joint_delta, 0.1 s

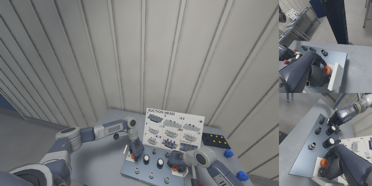R joints 64 42 -97 101 58 -70 -40, 391 -125 95, 0 -16 -99, 24 96 -15, 20, tips 16 23 124, 15 70 126, 6 45 63, -10 43 56, -22 42 51. L joints 39 61 -96 78 93 -85 -91, 391 133 96, 0 16 -99, 67 73 12, 20, tips 17 -23 124, 15 -71 126, 7 -45 63, -10 -43 56, -22 -42 51. Torso joints 734. Base. Camera 121 22 766, 82 21 -54, 25 -97 0

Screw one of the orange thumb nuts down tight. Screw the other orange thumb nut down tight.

R388570549398672433268501t500500500i500500500m500499504r500499503l501499501 L618465480603429616713501t499500500i500499500m500501506r500502505l500502505 B500500500
